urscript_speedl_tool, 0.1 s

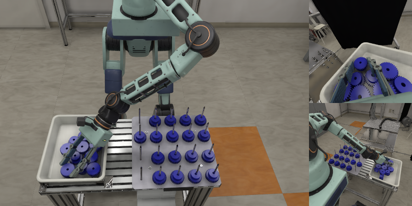R -262 830 399, -58 57 -58, -71 -1 70, 49. Base. Camera 871, 3 76 64, 100 -4 0

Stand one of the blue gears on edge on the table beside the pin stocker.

speedl(in_tool([0.064, -0.002, -0.039, 0.04, -0.20, -0.16]), a=5)
rq_move(184)
set_base([0.000, 0.000, 0.00])
